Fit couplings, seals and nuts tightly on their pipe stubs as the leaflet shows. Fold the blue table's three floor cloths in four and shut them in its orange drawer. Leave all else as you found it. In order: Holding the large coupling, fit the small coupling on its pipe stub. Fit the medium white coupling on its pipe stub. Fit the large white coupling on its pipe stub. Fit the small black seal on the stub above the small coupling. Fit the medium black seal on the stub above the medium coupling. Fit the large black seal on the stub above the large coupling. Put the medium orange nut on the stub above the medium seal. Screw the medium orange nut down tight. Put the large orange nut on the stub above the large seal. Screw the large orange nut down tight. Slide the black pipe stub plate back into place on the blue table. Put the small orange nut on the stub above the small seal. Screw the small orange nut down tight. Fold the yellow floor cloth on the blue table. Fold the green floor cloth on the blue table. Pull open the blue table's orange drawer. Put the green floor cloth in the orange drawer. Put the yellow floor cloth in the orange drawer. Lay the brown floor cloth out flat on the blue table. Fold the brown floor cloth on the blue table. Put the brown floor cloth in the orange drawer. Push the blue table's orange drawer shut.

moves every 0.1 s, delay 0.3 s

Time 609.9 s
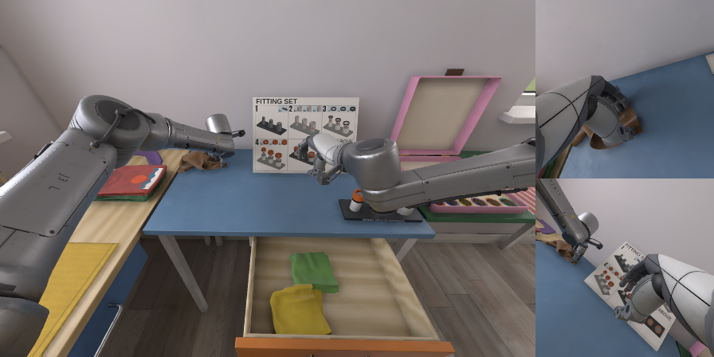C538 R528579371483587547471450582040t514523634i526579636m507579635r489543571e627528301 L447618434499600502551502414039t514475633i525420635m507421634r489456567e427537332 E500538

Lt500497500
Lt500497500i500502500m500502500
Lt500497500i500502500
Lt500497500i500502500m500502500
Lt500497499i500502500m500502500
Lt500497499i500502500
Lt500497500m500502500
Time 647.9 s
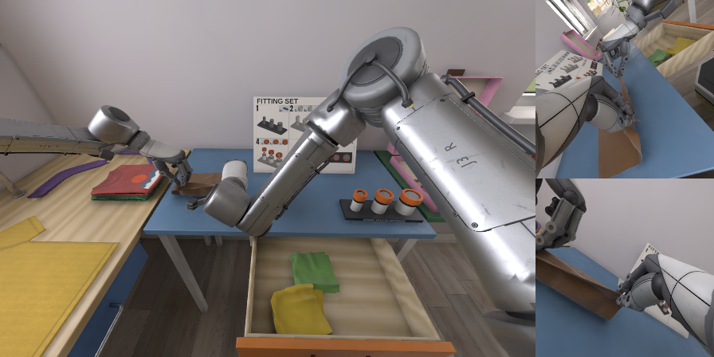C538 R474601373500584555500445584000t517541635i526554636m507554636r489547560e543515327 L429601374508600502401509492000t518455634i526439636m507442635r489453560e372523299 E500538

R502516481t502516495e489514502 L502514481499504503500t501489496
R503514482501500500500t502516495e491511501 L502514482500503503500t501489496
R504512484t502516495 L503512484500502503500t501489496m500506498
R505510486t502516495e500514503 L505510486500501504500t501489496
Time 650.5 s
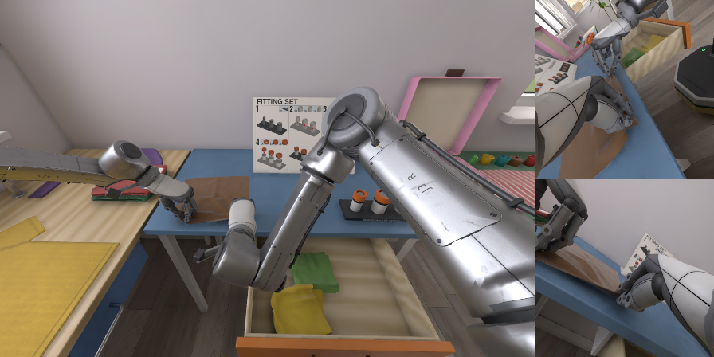C538 R480617353500582557501443582000t517541635i526554636m507554636r489547560e540534331 L434618354500600500400500501000t517456634i526439636m507441636r489456565e368526295 E500538

Rt502516495 L497500499t499507500i500496500m500496500
Rt502516495 L497500500
Rt502516495 L498500500t499504500i500498499
Rt502516494 L498500500t499506500i500496499m500497500
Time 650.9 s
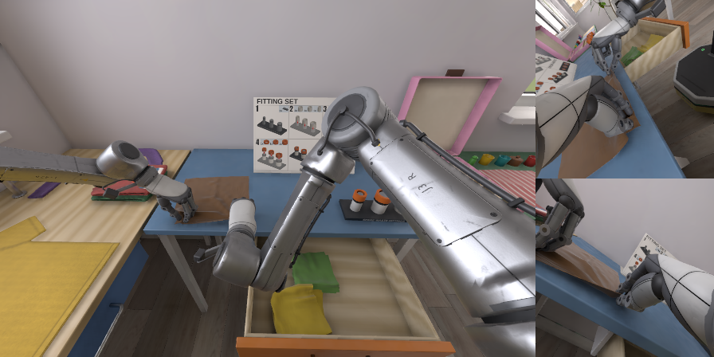C538 R480617353500582557501443582000t517541635i526554636m507554636r489547560e540534331 L432618354500600500400500501009t517462634i525436636m507437635r489457571e367526294 E500538

Rt502516494 L497500500t499506500i500495500m500497500
Rt502514496i498494498m500495497r500499501 L497499499t499507500i500495500m500496500
R501498500t501509497i499498499m500498498r500498505 L497499499i500498500m500496500
R501497502t500503499i499503500m500504500r500497508 L498499500t499507500i500496500m500493500
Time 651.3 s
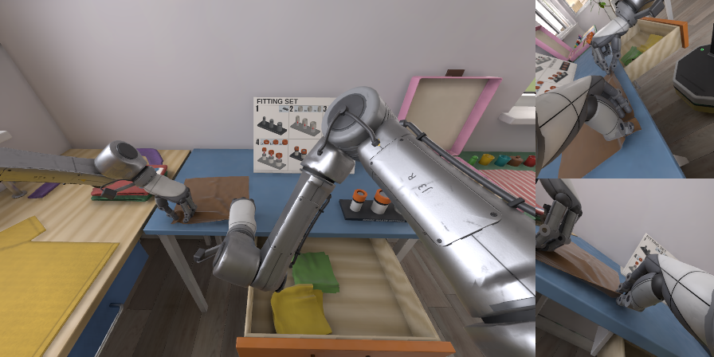C538 R480617353500582557501443582000t517542635i526554636m507554636r489547560e540534331 L431618354500600500400500501019t516467634i525432635m507433635r489457571e367526294 E500538

R501497502t500500499i500508501m500505500r500499506 L498499500t498510500i500492501m500492500
R501498502t501503499i501508501m500503500r500499506 Lt498511499i500489500m500492500
R501498501t500502499i501507499m500502500 L499499499t499504500i500490500
R501497501i501506499m500502500 L500497499t500498500
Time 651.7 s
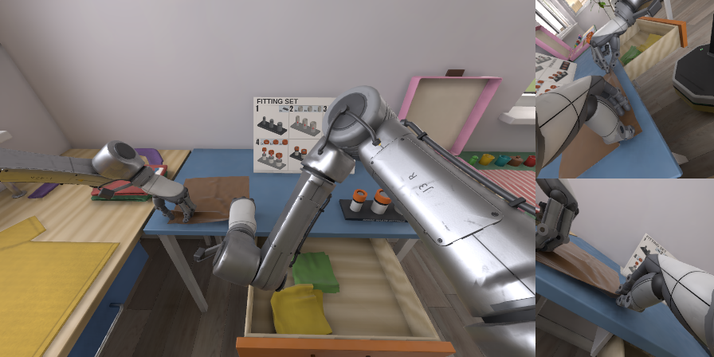C538 R480616354500582557501443582000t517540635i526554636m507555635r489544565e541533331 L430618354500600500400500501031t515474634i525426635m507427635r489457571e367526293 E500538

R501497501t499495500i500506499m500505500 L501492499
R501498498t499492500i500507500m500508500 L501487499i500502500
R501498493t498489500i500508500m500510500 L501486499i500504500
R500499488t499491500i500507500m500508500e494501499 L500487501500496500500i500504500
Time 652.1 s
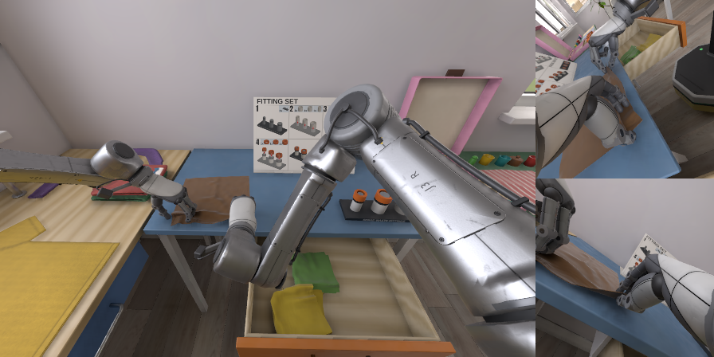C538 R480616355500582557501443582001t517543634i526560635m507559635r489543571e542533331 L429618354500600500400500501049t513482634i525415635m507419635r489457571e366526293 E500538

R500499487 L499488503501491499500
R500498488 L498487505501487498500
R501496489499500500500 L498488505501485497500
R501491493497500500500 L498488506501484497500
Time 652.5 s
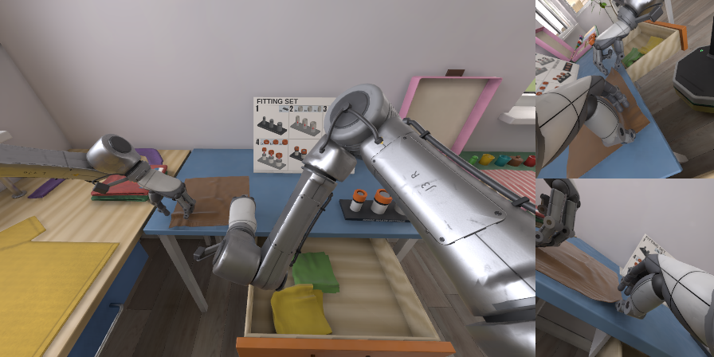C538 R480615353500582557501443582022t515532634i526570635m507570635r489543571e541533331 L429613354500600500400500499045t514480634i525418635m507419635r489457571e366524291 E500538

R501485499495500500500 L498488506501483497500
R501481502493500500500e514478498 L498488506501484497500
R501479503492500500500 L498488506501484497500
R501483502494500500500 L499491504501488498500e496501493
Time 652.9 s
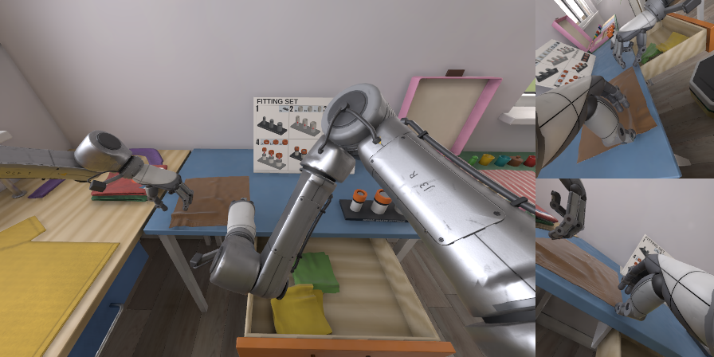C538 R480614349500583556500444583026t515529634i526571636m507571635r489543571e541532331 L428609357503600501403504478045t514480634i525419635m507419635r489457571e363522286 E500538

R501492501497500500500 L500495502e495511497
Le493519498
L500499499500500500500e492523498
L501499499e493524499
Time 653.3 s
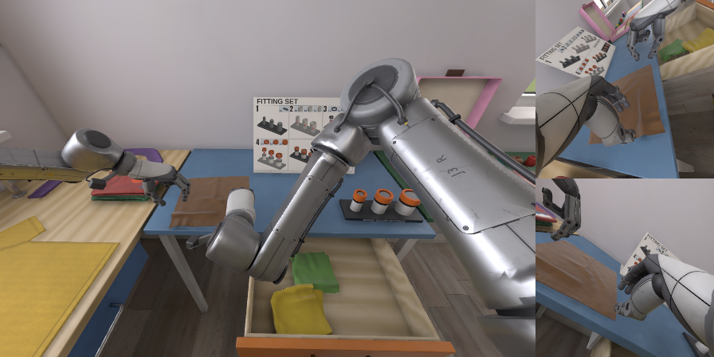C538 R480607350500588547500453588026t515529634i526571636m507571635r489543571e546523330 L427604360507600503410508457045t514480634i525419635m507419635r489457571e361521282 E500538

Le493524498
Le495525500
R501499499 Le495524499
Le496526500
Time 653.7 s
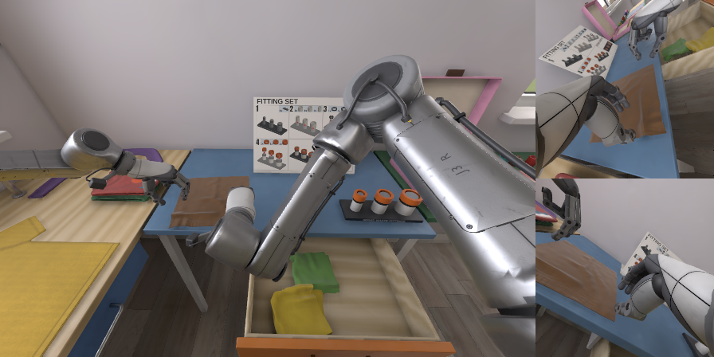C538 R480606350500589546500454589026t515529634i526571636m507571635r489543571e547523330 L427604360507600504410508457045t514480634i525419635m507419635r489457571e358529280 E500538

Le496526499
Le497528500
Le499530502
Le498531501
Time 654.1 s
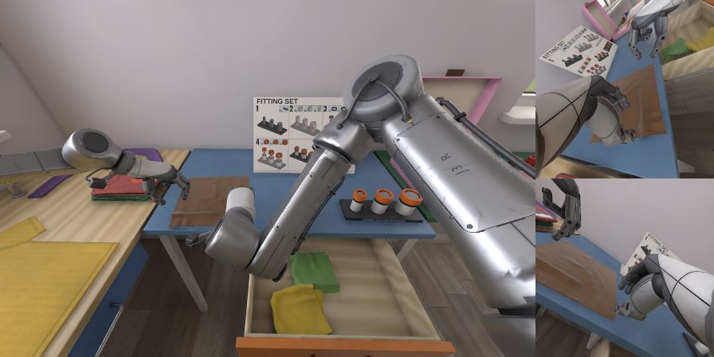C538 R480606350500589546500454589026t515529634i526571636m507571635r489543571e547523330 L427604360507600504410508457045t514480634i525419635m507419635r489457571e356538279 E500538

Le501533502
Le502535502
Le504537503
Le506537504
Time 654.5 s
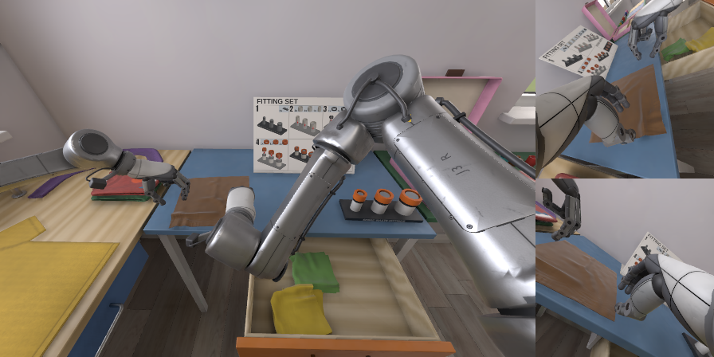C538 R480606350500589546500454589026t515529634i526571636m507571635r489543571e547523330 L427604360507600504410508457045t514480634i525419635m507419635r489457571e354550278 E500538

Le508541504
Le512544506
Le515544507
Le518543508
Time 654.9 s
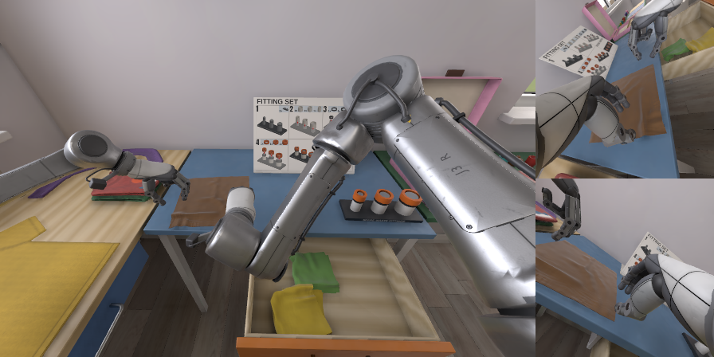C538 R480606350500589546500454589026t515529634i526571636m507571635r489543571e547523330 L427604360507600504410508457045t514480634i525419635m507419635r489457571e355564278 E500538

Le522544510
L502498499500500501500m500499500e526543511
R501494502498500500500t500497500i500504500m500504500 L501496501500495500500e520530508
R501488506495500500500t499493500i500507500m500507500 L501492503500488500500e507511502
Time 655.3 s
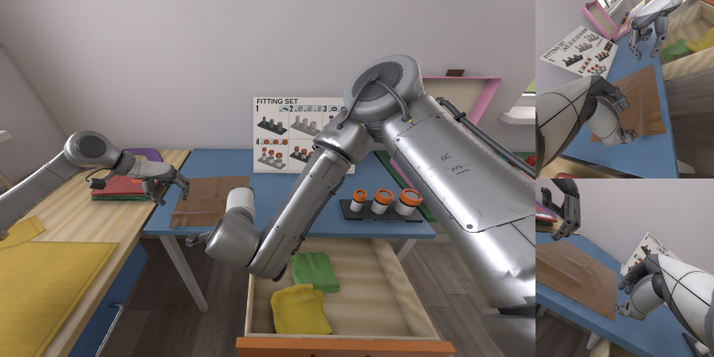C538 R480606350500589546500454589026t515529634i526571636m507571635r489543571e547523330 L427604360507600504410508456045t514480634i525419635m507419635r489457571e360582280 E500538

R501485511492500500500t499491500i500509500m500509500 L501491504501484500500
R501486515490500500500 L500491504502482500500
R501487518490500500500 L500493504501482499500
R501489519490500500500e516489497 L501493504501482499500
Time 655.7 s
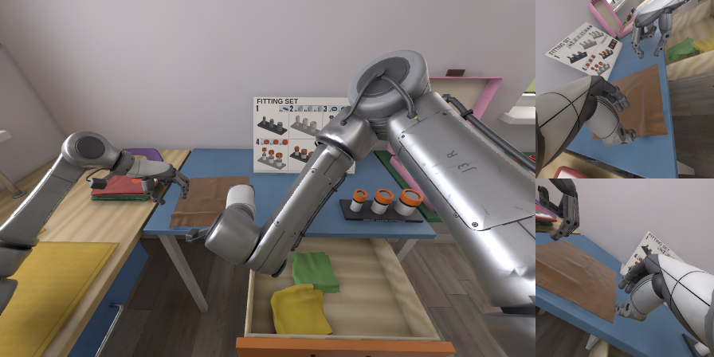C538 R480604351500590543500457590033t515526634i526575636m507575635r489543571e549521330 L426603361508600504414509449045t514480634i525419635m507418635r489457571e367594282 E500538

R501489521491500501500e514490497 L501493504502482500500
R500489521491500501500 L501493504502482500500e511514505
R501489520491500501500 L501492505502482500500e543550518
R501490520490500501500 L501493505501482500500e566565527
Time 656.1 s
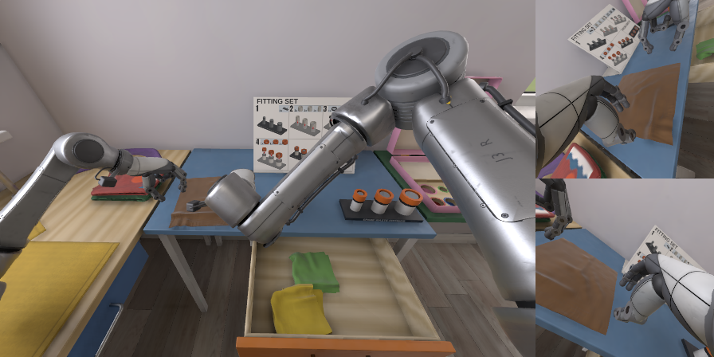C538 R480600358501595530500470595045t514520634i526581636m507581635r489543571e557515328 L426600363507599507431510429045t514480634i525419635m507418635r489457571e365593280 E500538

R501492515493500500500 L501494504500481500500e570553527
R499503498501500500500 L495503501499499502500i500499500
hold
L497498499500500500500
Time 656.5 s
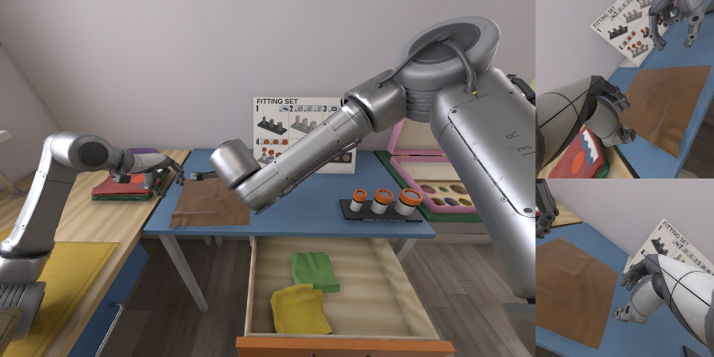C538 R480596366500599516501484599045t514520634i526581636m507581635r489543571e561512328 L425596366506599513450514415045t514480634i525419635m507418635r489457571e375605284 E500538

L502498498
hold
hold
L503499498500501501500
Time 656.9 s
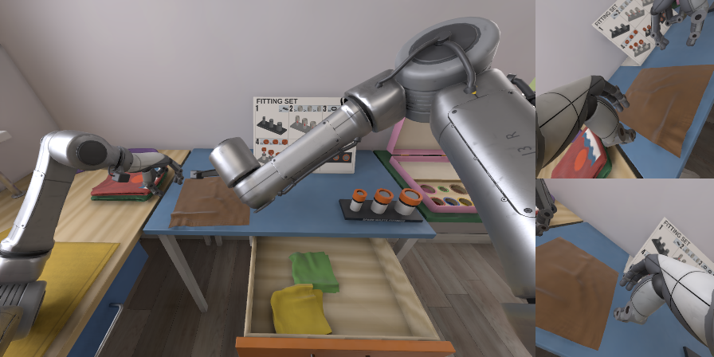C538 R480596366500599517501483599045t514520634i526581636m507581635r489543571e561512327 L424597366505599512450512414045t514480634i525418635m507418635r489457571e375605284 E500538

L507499497500505501500
L514499496500511502500e498492505
L521499494499516503500e494484507
L525498491498521503500e491479508
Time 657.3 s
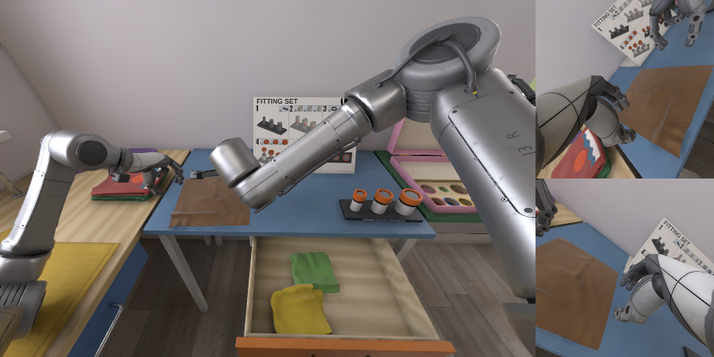C538 R480596365500599517501483599045t514520634i526581636m507581635r489543571e561512327 L425597365504599512449512415045t514480634i525418635m507418635r489457571e375605284 E500538

L528499488498525502500e491476509
R501499499 L529500485497528501500e490472510
L526500483496530500500e489468510
L522499482495529498500e488464508
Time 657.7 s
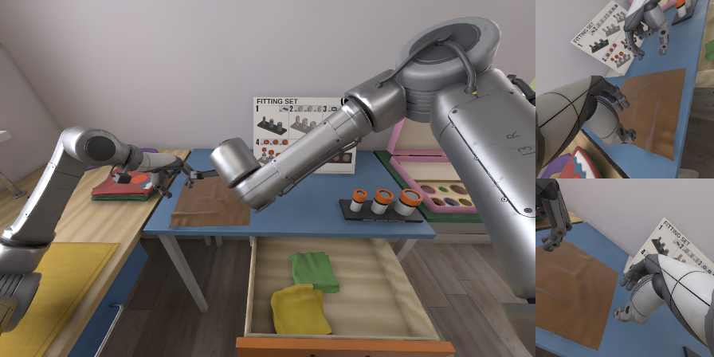C538 R480597365500599517501483599045t514520634i526581636m507581635r489543571e561512327 L433597363503600509429508430046t514480634i525418635m507418635r489457571e373599286 E500538

L515498483494527495500e487462505
L508497486493523492500e487460503
L500496491493518490500e487459500
L492494498494512488500e488458498
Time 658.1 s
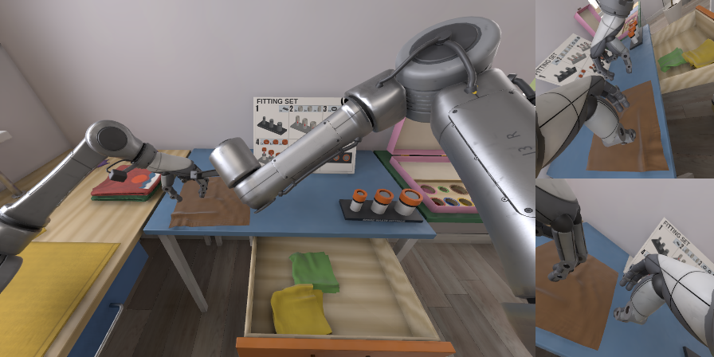C538 R480597365500599517501483599045t514520634i526581636m507581635r489543571e561513327 L443598355505600502407505464046t514480634i525418635m507418635r489457571e368586290 E500538

L483492506496506487500e487457493
L473491514498500487500e487459488
L464490520501493488500e488463487
Re499502501 L456490525503488489500e489466484
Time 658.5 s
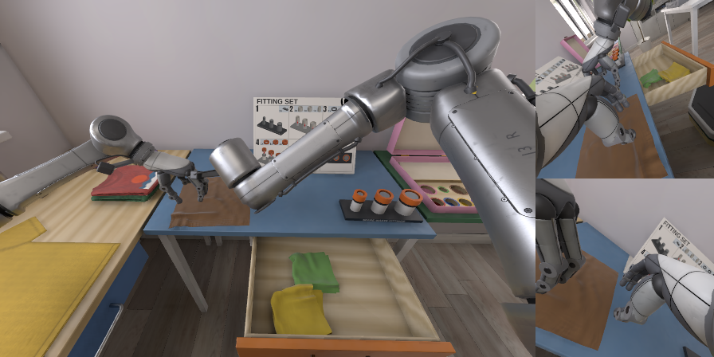C538 R480597365500599517501483598045t514520634i526581636m507581635r489543571e561512327 L443596353518598490402516486046t514480634i525418635m507418635r489457571e362568290 E500538

Re498502501 L448490527505485490500e490468482
L442491527507483493500e491472480
L439492524507481495500e493475482
L439492519507482497500e494480482
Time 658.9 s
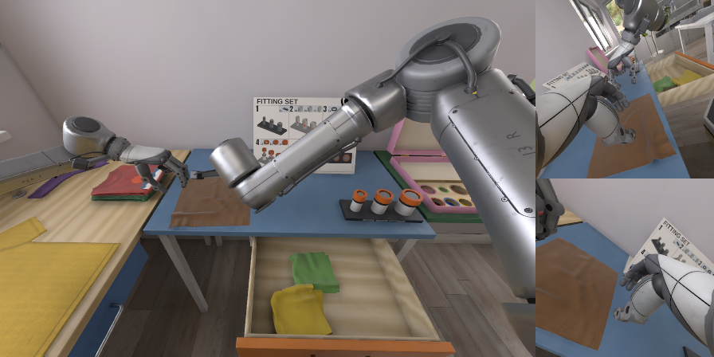C538 R480597365500599517501483598045t514520634i526581636m507581635r489543571e561512327 L427592362535593495409533477046t514480634i525418635m507418635r489457571e357551284 E500538

L443493514507483499500e495484484
L451494510507485500500e496488487
L461495506506488501500e497491490
L473496503504492501500e498496493
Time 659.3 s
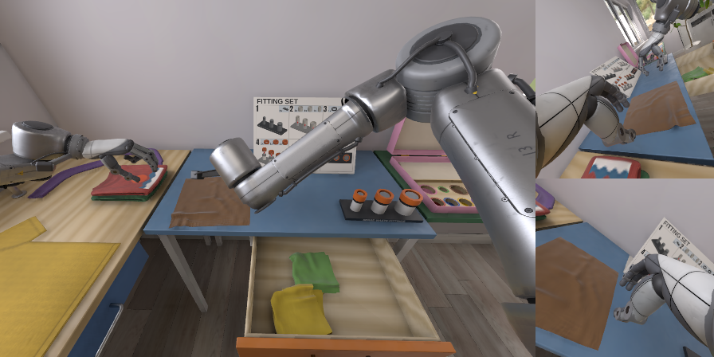C538 R480596365500599517501483599045t514520634i526581636m507581635r489543571e561512327 L402588373541590513420543458046t514480634i525418635m507418635r489457571e354540275 E500538

L487498501502496501500e500498499
L496499500e501500502
L501499499e501501503
Le501501503
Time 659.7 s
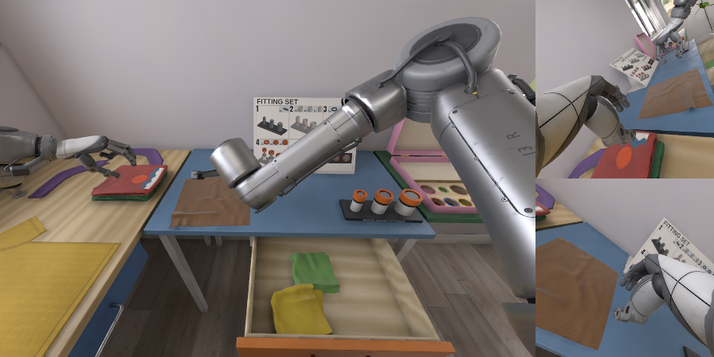C538 R480597365500599517501483598045t514520634i526581636m507581635r489543571e561513327 L387587376538589526427546450046t514480634i525418635m507418635r489457571e352536270 E500538

hold
B497500501
B486500501
B472500500
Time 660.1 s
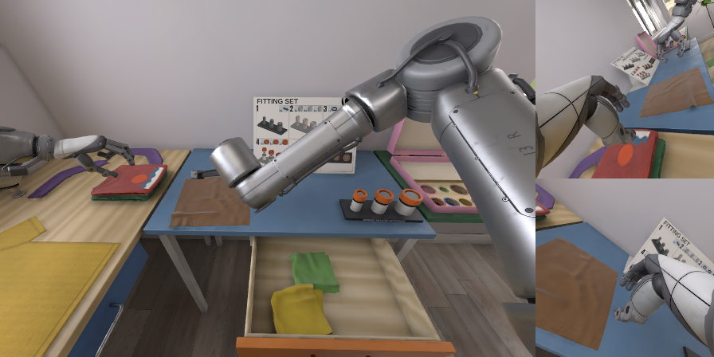C538 R480596365500599517501483599045t514520634i526581636m507581635r489543571e561512327 L386587376538589526427546450046t514480634i525418635m507418635r489457571e352535269 E500538

B461500499
B460500500
B470500500
B486500500
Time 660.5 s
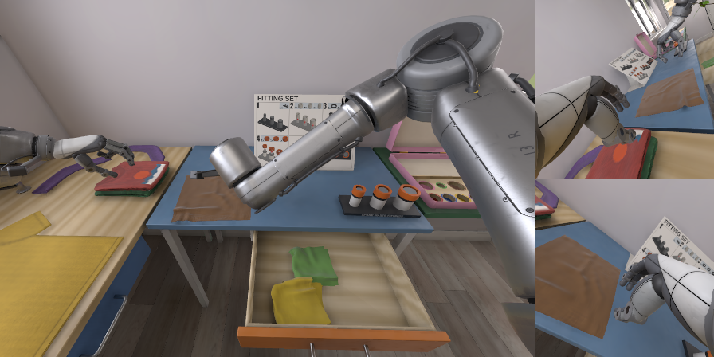C538 R480597364500599517501483599045t514520634i526581636m507581635r489543571e561512328 L386587375538589526427545449046t514480634i525418635m507418635r489457571e352535269 E500538

hold
hold
hold
hold
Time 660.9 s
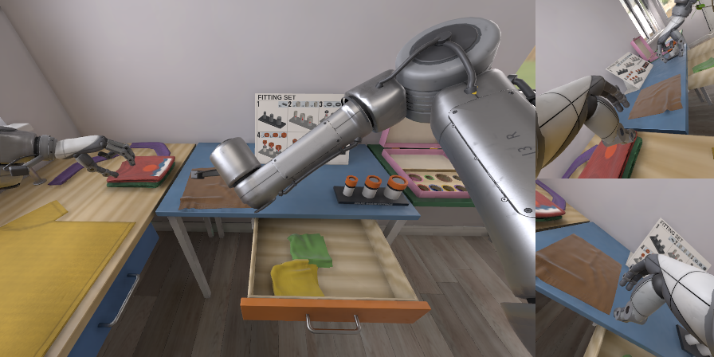C538 R480596366500598518501482598045t514520634i526581636m507581635r489543571e561513329 L386587377538589526427546450046t514480634i525418635m507418635r489457571e352535271 E500538

hold
hold
hold
hold
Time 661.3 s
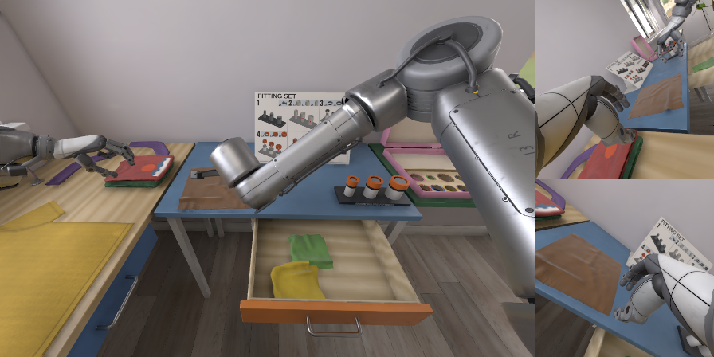C538 R480596365500598517501483598045t514520634i526581636m507581635r489543571e561512328 L386587376537589526427546450046t514480634i525418635m507418635r489457571e352535269 E500538

hold
R501499500 L503499499500499500500
R500501506500499500500 L512501502500493500500
R500504513499499500500 L521503504501486500500
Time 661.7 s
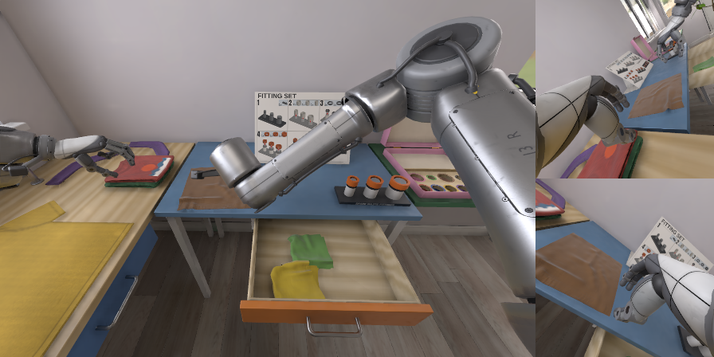C538 R480596365500599517501483599045t514520634i526581636m507581635r489543571e561512327 L386587376538589526427546450046t514480634i525418635m507418635r489457571e352535269 E500538

R500504517499499500500 L526503504501483500500
R500504517499499500500 L527503504501482500500
R500504517499498500500 L527504505501482500500
R500504517e498506502 L527504505501481500500
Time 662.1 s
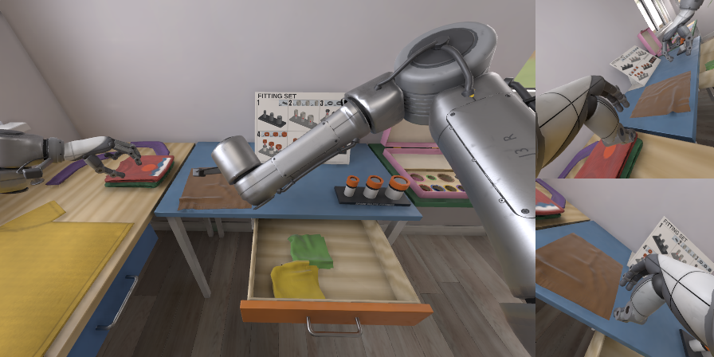C538 R480598369500599516500484599045t514520634i526581636m507581635r489543571e562514328 L392588378534589531434546441046t514480634i525418635m507418635r489457571e351534267 E500538

R500504517499498501500 L527504505501482500500
R499504517 L527505505501482500500
R500504517499499500500 L525506506500482500500
R500505517499499500500 L524507507499482500500
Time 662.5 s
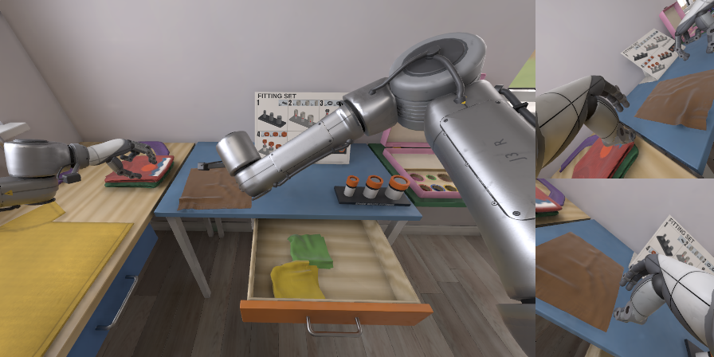C538 R479600377500599515498485599045t514520634i526581636m507581635r489543571e561516329 L402590381525589539452546426046t514480634i525418635m507418635r489457571e350534263 E500538

R500504517500498500500 L524506508499482501500
R500504517500498500500 L524507508498482501500
R500504517499498501500e494506502 L524507508498482501500
R500504517e494507502 L523508508498482501500
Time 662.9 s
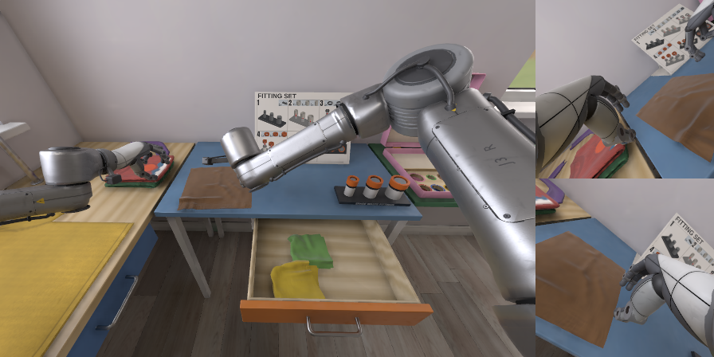C538 R479602384500599512495488599045t514520634i526581636m507581635r489543571e561519330 L411594384515589543472545415046t514480634i525418635m507418635r489457571e350542267 E500538

R499503517500499500500 L522509509497483501500
R500504516500499500500 L520510509496484501500
R500501510500499500500 L516509509493489501500
L511510508489495501500
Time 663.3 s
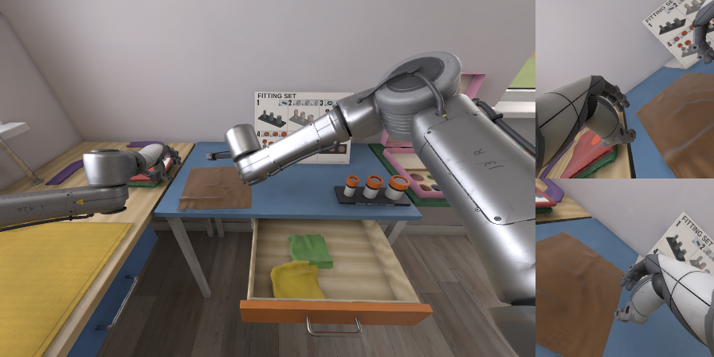C538 R478604392499599511493489599045t514520634i526581636m507581635r489543571e559522330 L420597388504591542494542409046t514480634i525418635m507418635r489457571e354548278 E500538

L508510508487497500500
L507510507487498500500
L505506504492499500500
hold
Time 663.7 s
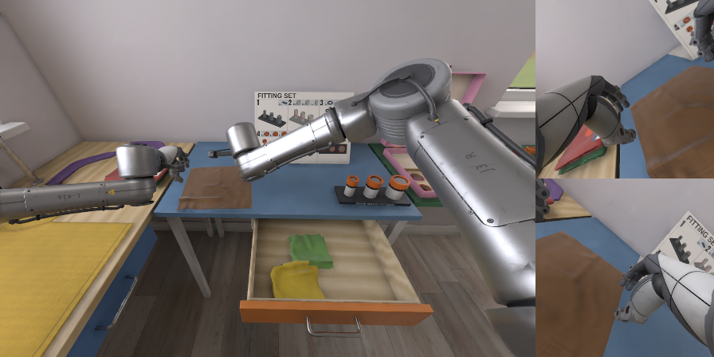C538 R478605395500599510492490599045t514520634i526581636m507581635r489543571e557524331 L425602391499595530506530405046t514480634i525418635m507418635r489457571e361552290 E500538

hold
R501499499
hold
hold
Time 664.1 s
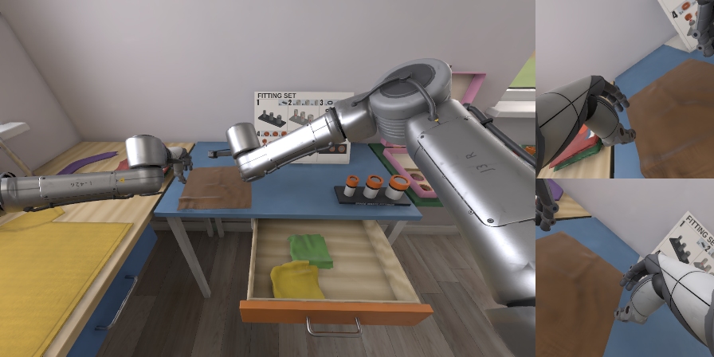C538 R478605395500599511492489599045t514520634i526581636m507581635r489543571e557524331 L426605392499598521508521403046t514480634i525418635m507418635r489457571e364550295 E500538

R501506501498500500500t500499500i500501500m500501500 L501506502496500500500
R500513502497500500500 L501512504492500500500
R500517504496500500500 L501516505490500499500
R500517504496500500500 L501515505490500499500
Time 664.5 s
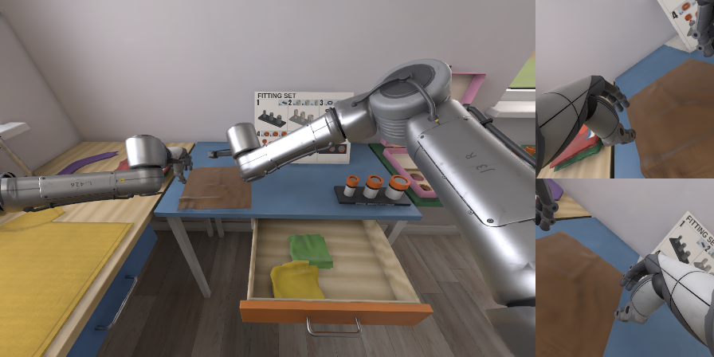C538 R478605396500599510492490599045t514520634i526581636m507581635r489543571e558524331 L426605392498598521508521402046t514480634i525418635m507418635r489457571e364550295 E500538

R501513503497500500500 L501513503492500500500
R501511501498500500500e495508501 L500510502494500500500
R500508500 L501507500
R500506499 L500505500
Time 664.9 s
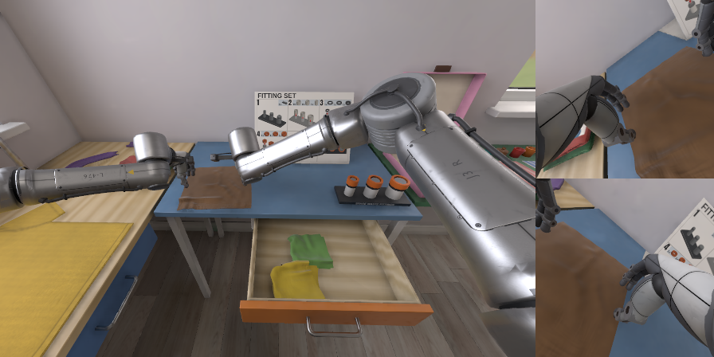C538 R478613397500600504492496600047t513519634i526582636m507582635r489543571e556529332 L426612394500600506508506401046t514480634i525418635m507418635r489457571e368551299 E500538

R501505499 L500505499
R502505499 L501505499
R501505499 L501505499
R501504499 L501505499
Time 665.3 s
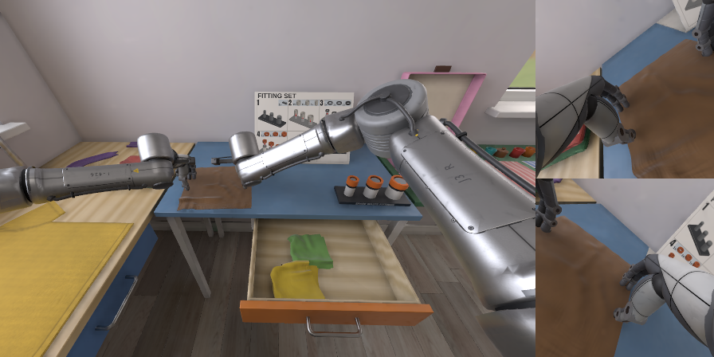C538 R477616397500600503492497600047t513519634i526582636m507582635r489543571e554531332 L426616395500600502508502400046t514480634i525418635m507418635r489457571e369552301 E500538

R501502499
hold
Lt500501500
hold
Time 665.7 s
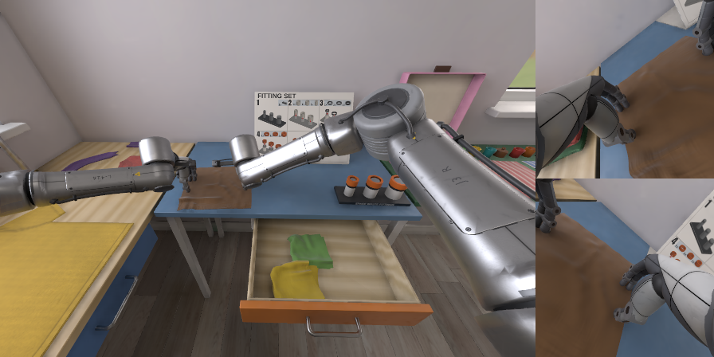C538 R477618398500600503492497600047t513519634i526582636m507582635r489543571e554533333 L426618395500600503508503400045t514480634i525418635m507418635r489457571e369553301 E500538

Lt500501501
Rt500499500 Lt500501501
Rt500502500i500498500m500498500 Li500501500m500502500
Rt500504499i500497499 Lt500498500
Rt500501500i500498500 Lt500494499i500503500m500503499r500500497
Lt500494499
Rt500504500i500498500m500498499r500500499 Lt500494499i500502500m500502500r500500497
